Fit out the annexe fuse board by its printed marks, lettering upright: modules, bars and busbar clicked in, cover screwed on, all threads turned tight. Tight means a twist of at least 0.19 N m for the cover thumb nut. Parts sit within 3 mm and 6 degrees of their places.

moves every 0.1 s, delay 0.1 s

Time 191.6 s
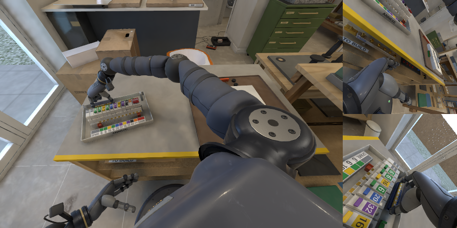C553 R409623361498600502406499465057t515498625i515596627m507545563r490543557l478542551e504561346 L467629262598518509516458411096t515512623i521394624m504394625r487393622l472396602e451625161 E457553

R500493500499500499500t500497500i500501500m500499504r500499502l500499501
Rt500496500i500503499m500500506r500500504l500500503
Rt501496500i500504499m500500506r500500504l500499503
Rt501502500i500503499m500499508r500498507l501498507
R500499500t500510500i500495499
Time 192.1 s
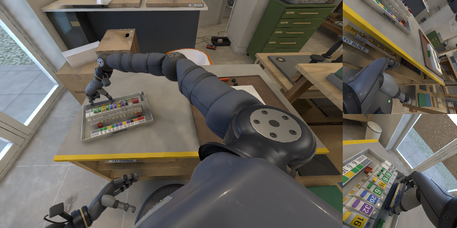C553 R409620362500600500406500465061t515494625i515597626m507544570r490542561l478541554e504561346 L467629262598518509516458411096t515512623i521394624m504394625r487393622l472396602e451625162 E457553

hold
Rt500508499i500494498
Rt500508499i500493499
Rt500499500i500499500
Rt500506500i500493500m500500498r500500499l500500499
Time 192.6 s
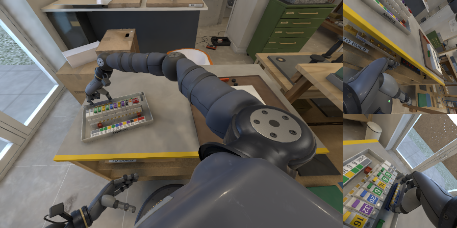C553 R409620362500600500406500465042t515508624i515586625m507543575r490540566l479539559e504561346 L467629262598518509516458411096t515512623i521394624m504394625r487393622l472396602e451625162 E457553

Rt500501500i500499500m499500500r499500500l501500500
Rt500506500i500494500m500500499
Rt500501500i500498500m500500501r500500501l500500501
Rt500502500i500496500
Rt500508499i500491499m500500498r500501498l500500498
